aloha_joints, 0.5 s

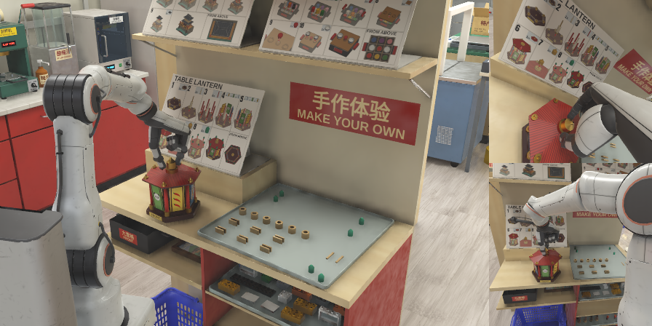R joints -9 4 105 -51 61 48, 629 7 178, -3 -1 -100, 78 -62 -2, 20, tips 21 38 176, 22 94 178, 9 64 91, -14 60 81, -32 58 73. Torso joints 453. Base. Camera -814 -572 831, 90 21 -39, 22 -97 0
[-0.162, 0.066, 1.825, -0.892, 1.060, 0.837, 0.14, 0.021, 0.038, 0.176, 0.022, 0.094, 0.178, 0.009, 0.064, 0.091, -0.014, 0.060, 0.081, -0.032, 0.058, 0.073, 0.453, 0.000, 0.000, 0.000]

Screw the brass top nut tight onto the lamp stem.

[0.006, -0.006, 1.906, -0.275, 0.712, -0.034, 0.15, 0.021, 0.037, 0.176, 0.022, 0.095, 0.178, 0.008, 0.063, 0.103, -0.014, 0.057, 0.093, -0.031, 0.057, 0.081, 0.453, 0.000, 0.000, 0.000]
